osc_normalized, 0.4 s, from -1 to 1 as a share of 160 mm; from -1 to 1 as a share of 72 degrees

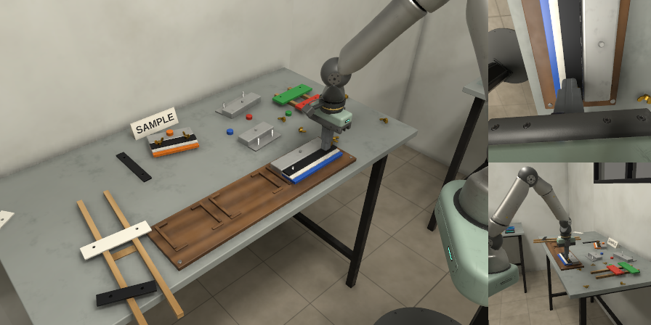R 422 -211 63, 0 0 -100, 78 -63 0, 0. Camera 481 813 768, 13 -78 -61, -99 -17 0

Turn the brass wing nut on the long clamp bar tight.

[0.039, -0.186, 0.001, 0.000, 0.000, 0.000, 0.99]
